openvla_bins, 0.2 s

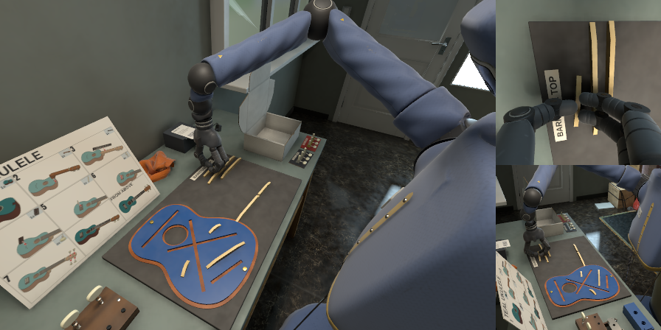R -139 13 941, 7 83 55, 83 26 -49, 1, tips 0 -13 160, 15 10 161, -15 10 161. Base. Camera 625, 6 -78 -62

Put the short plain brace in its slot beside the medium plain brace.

128 128 128 128 128 128 0 128 129 127 128 126 127 128 127 127 128 128 128
